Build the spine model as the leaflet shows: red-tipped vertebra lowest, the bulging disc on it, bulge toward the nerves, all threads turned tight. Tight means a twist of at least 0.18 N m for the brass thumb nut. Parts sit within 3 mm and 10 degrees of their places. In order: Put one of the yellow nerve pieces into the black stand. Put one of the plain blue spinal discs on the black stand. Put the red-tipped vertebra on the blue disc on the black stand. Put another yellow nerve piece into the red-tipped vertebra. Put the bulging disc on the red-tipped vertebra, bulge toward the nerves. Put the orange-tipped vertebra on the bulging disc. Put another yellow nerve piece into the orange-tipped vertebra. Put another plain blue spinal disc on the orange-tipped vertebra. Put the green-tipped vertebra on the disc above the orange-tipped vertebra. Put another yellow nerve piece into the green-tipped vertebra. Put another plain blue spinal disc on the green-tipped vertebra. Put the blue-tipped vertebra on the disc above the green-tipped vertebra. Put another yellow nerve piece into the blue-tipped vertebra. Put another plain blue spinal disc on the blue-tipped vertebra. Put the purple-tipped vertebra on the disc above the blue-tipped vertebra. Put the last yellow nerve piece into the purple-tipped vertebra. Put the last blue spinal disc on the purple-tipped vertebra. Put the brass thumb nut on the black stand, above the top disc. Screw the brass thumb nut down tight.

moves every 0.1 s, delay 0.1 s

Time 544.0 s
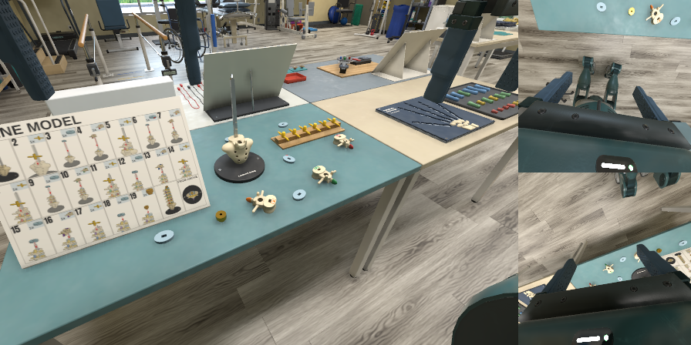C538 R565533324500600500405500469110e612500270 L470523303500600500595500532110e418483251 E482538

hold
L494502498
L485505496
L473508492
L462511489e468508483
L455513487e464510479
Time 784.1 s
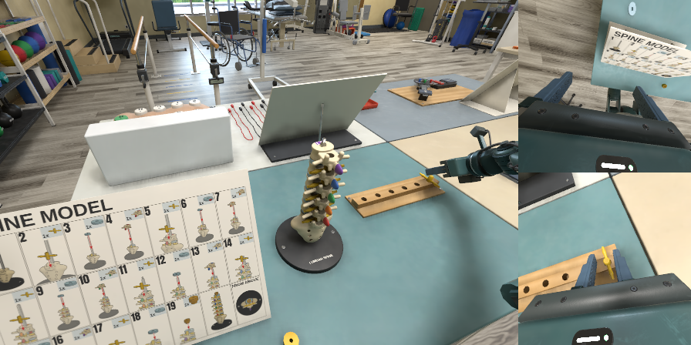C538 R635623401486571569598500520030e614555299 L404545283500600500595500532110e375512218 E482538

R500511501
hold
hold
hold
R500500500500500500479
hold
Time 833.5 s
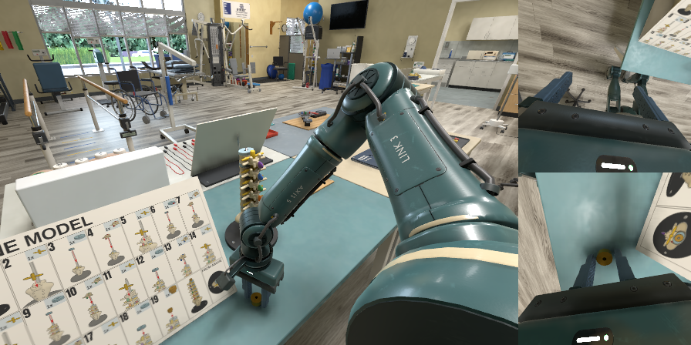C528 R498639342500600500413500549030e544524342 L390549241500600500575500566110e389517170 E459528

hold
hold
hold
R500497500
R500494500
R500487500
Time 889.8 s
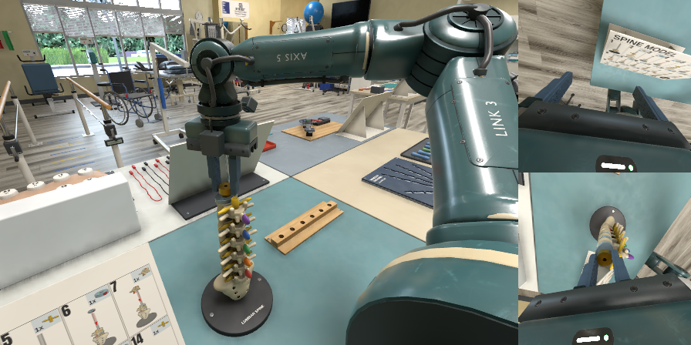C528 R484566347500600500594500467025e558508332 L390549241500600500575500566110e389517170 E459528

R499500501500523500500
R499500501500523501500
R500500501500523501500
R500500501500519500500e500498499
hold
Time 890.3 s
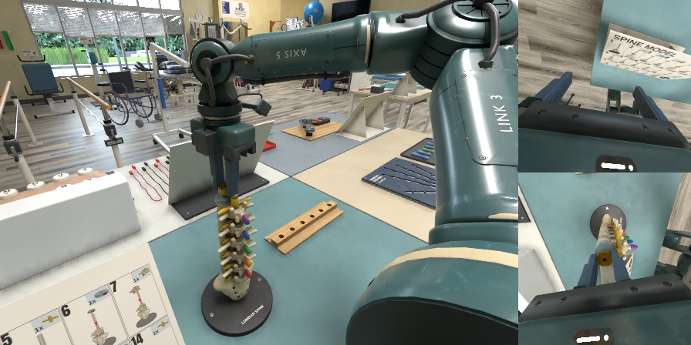C528 R484566347500600500575500434025e557505330 L390549241500600500575500566110e389517170 E459528

hold
hold
R499500501501508500500
R500500501501515500500
R500500501500518500500
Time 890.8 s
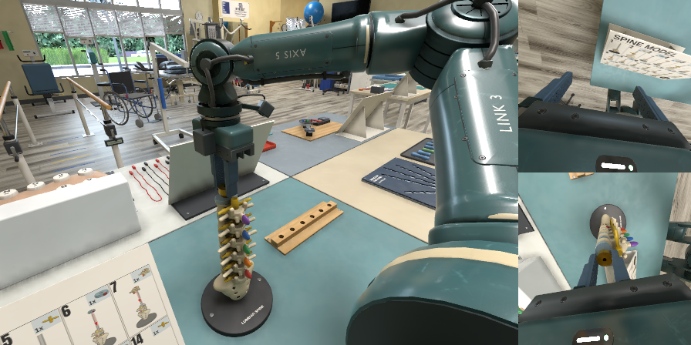C528 R484567347500600500567500426025e557505330 L390549241500600500575500566110e389517170 E459528

R500500501500517500500
R499500501500511500500
hold
hold
R500500500500508501500
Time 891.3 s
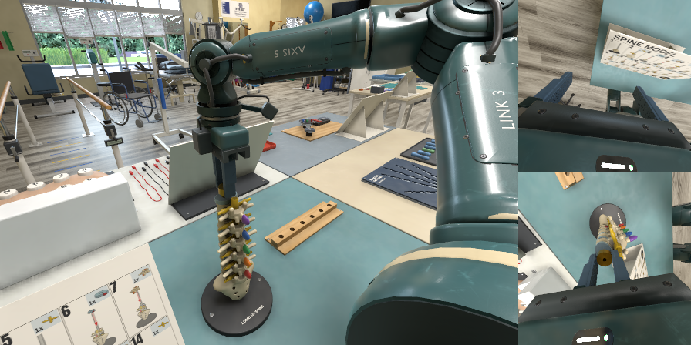C528 R484567347500600500553500415025e556503329 L390549241500600500575500566110e389517170 E459528

R500500500500515501500
R499500500500518500500e499497498
R499500500500517500500
R500500501500511500500
R500500501500505500504
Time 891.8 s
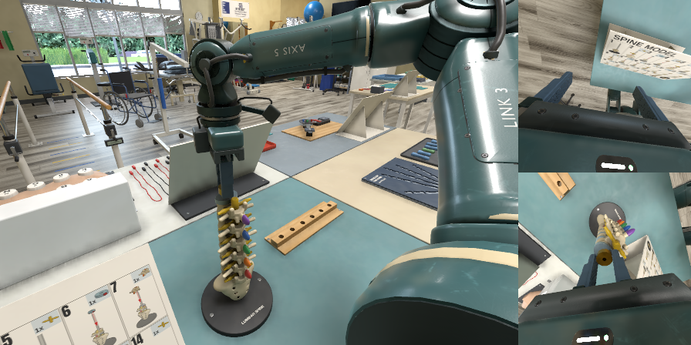C528 R484567347500600500531500405027e556502328 L390549241500600500575500566110e389517170 E459528

hold
hold
hold
hold
R500500501501500500515
hold
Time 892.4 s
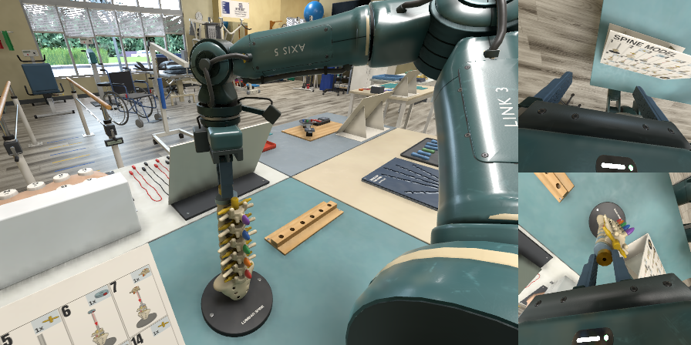C528 R484567347500600500530500405031e556502328 L390549241500600500575500566110e389517170 E459528

hold
hold
R500498499
R500494499
R502488500
R506483502
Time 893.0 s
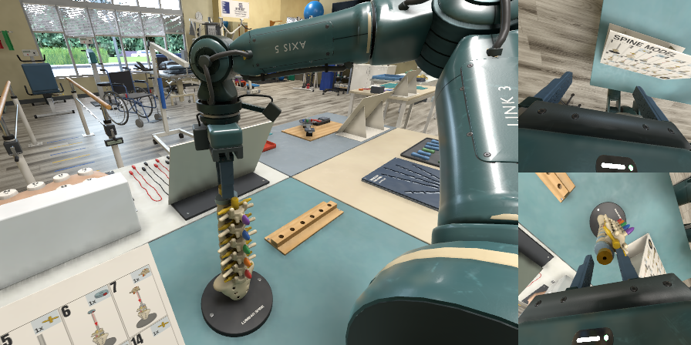C528 R484565347500600500530500405042e556502327 L390549241500600500575500566110e389517170 E459528

R516482505
R530486508e526508497
R541490511e536515497
R548493513e540519496
R550494514e539521495
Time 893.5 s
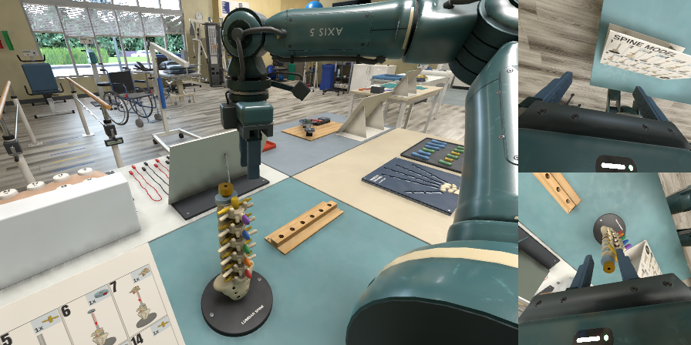C528 R498557351499600500530501405042e567504325 L390549241501600500575500566110e389517170 E459528

R549495513e536523495
R540497511e528521496
R528498508
R516499504
hold
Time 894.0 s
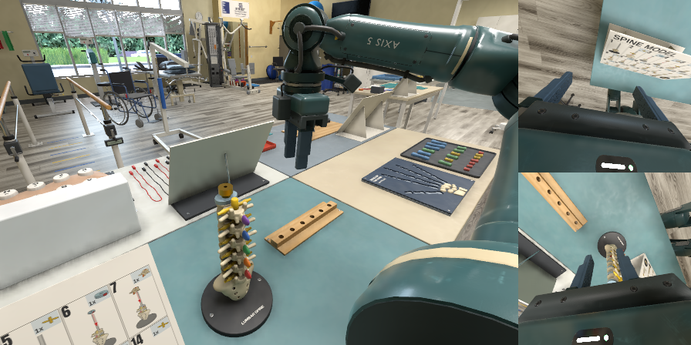C528 R518556357499600501530501405042e583515323 L390549241500600500575500566110e389517170 E459528

R502500501
R500500501
hold
hold
hold
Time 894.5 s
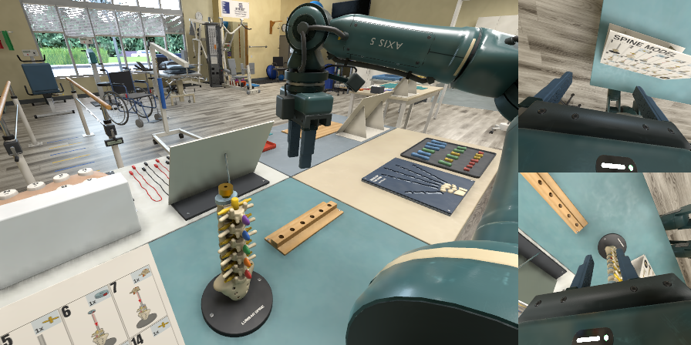C528 R518555357500600501530501405042e584515323 L390549241500600500575500566110e389517170 E459528

hold
hold
hold
hold
hold
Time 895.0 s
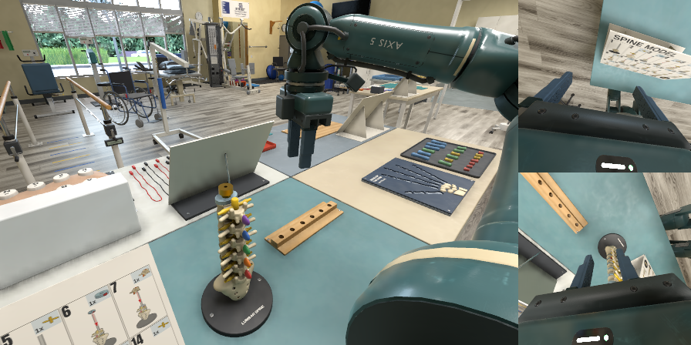C528 R518555357500600501530501405042e584515323 L390549241500600500575500566110e389517170 E459528

done
